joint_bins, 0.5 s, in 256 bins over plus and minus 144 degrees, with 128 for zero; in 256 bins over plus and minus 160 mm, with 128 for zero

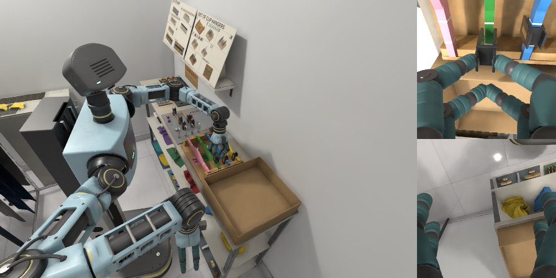R joints 47 117 -39 136 -69 85 117, 290 -376 214, 0 0 -100, 0 100 0, 112, tips 19 -66 131, 19 66 131, -19 66 131, -19 -66 131. L joints 82 31 -85 89 -88 78 73, 507 50 124, 1 -28 -96, 96 26 -7, 13, tips 18 13 129, 19 -16 131, -19 -4 126, -19 4 126. Torso joints 683. Base. Camera 260 -618 874, 20 71 -67, 98 -20 7

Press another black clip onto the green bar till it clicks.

128 128 128 128 128 128 128 255 128 128 128 128 128 128 128 128 128 128 128 128 126 128 127 127 127 126 127 0 129 129 129 128 128 127 128 128 128 128 128 128 128 128 128 128
